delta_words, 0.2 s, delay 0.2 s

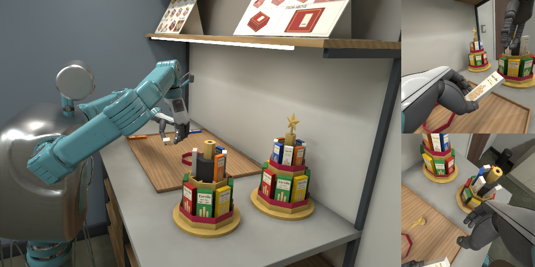R -64 329 994, -9 84 53, 39 52 -76, 33, tips 15 22 125, 22 70 125, 4 71 125. L -111 426 1147, 14 82 -56, -98 18 2, 22, tips 14 -27 125, 21 -63 126, 4 -65 125. Base. Camera 568, 1 32 95, 100 -3 0

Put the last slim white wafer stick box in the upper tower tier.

R left 4 down 10 away 29 tipaway 1 cw 6 tipleft 7 open 1t500500500i500500500m500500500 L right 15 up 10 near 18 tipnear 6 ccw 12 tipleft 8 close 15t502487497i499509498m500502499 B500500500
